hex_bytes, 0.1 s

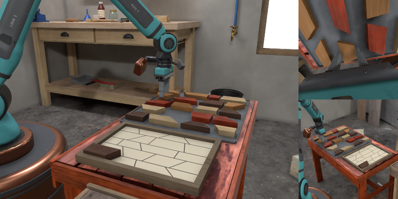R 65 329 1126, 0 100 0, -43 0 -90, 42. Camera 926, 0 30 95, 100 1 0

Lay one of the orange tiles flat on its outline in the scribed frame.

80C83A7A27FF7FE855B58
